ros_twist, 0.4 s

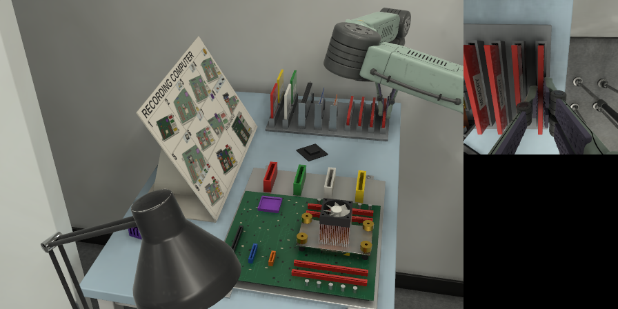R 496 -411 45, 0 0 -100, -100 -1 0, 6. Base. Camera 509 1024 809, 24 -81 -54, -97 -25 -5

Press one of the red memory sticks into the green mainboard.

twist: {linear: {x: 0.000, y: 0.000, z: 0.007}, angular: {x: 0.00, y: 0.00, z: 0.00}}
gripper: {position: 0.000}
cmd_vel: {linear: {x: 0.000, y: 0.000}, angular: {z: 0.000}}
